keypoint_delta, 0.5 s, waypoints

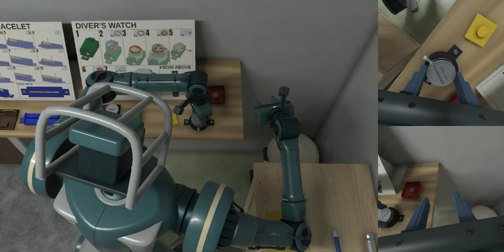R 217 1096 699, -15 57 81, 98 0 18, 45. L -2 1196 702, 0 100 0, -44 0 90, 53. Base. Camera 2088, -3 87 49, 100 3 0

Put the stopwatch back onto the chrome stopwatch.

R500500500 L499500501568500485430500517 B500500500
